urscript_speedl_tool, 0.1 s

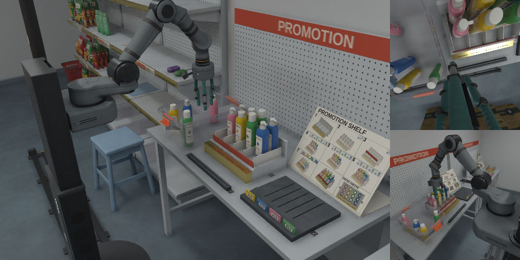R 12 707 1651, 1 100 3, 86 0 -50, 54. Base. Camera 944, -2 45 89, 100 5 0

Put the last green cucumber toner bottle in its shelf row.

speedl(in_tool([0.033, -0.232, 0.045, 0.24, -0.12, -0.29]), a=5)
rq_move(147)
set_base([0.000, 0.000, 0.00])
